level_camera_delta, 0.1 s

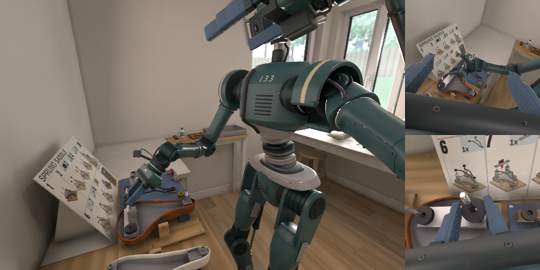R -259 382 561, -64 63 -44, -55 3 84, 34. L 59 -69 357, -67 32 67, 71 3 70, 110. Base. Camera 480, -1 28 96, 100 2 0

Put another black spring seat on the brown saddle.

R500521500503500501490 L500500500 B500500500
